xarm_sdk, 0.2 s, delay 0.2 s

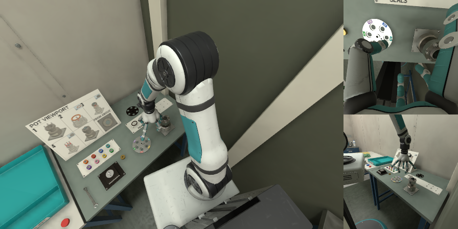R 471 86 168, -1 0 -100, -50 -87 1, 84, tips 0 -57 147, 112 -36 129, 28 38 147, -27 38 147, -110 -36 132. Camera 10 158 885, 55 -24 -80, -40 -92 0
arm.set_servo_cartesian([470.7, 85.9, 168.5, 179.6, 0.5, -29.9])
arm.set_gripper_position(453)
arm.move_thumb(0.0, -56.6, 146.8)
arm.move_index(112.3, -36.2, 129.2)
arm.move_middle(27.5, 38.0, 146.6)
arm.move_ring(-27.5, 37.9, 146.5)
arm.move_little(-109.6, -35.6, 132.2)

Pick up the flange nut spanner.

arm.set_servo_cartesian([447.6, 134.4, 163.1, 179.7, 0.3, -5.3])
arm.set_gripper_position(273)
arm.move_thumb(0.0, -39.5, 141.9)
arm.move_index(112.6, -36.3, 129.0)
arm.move_middle(16.7, 23.6, 132.1)
arm.move_ring(-16.6, 22.8, 132.0)
arm.move_little(-112.2, -37.0, 129.3)
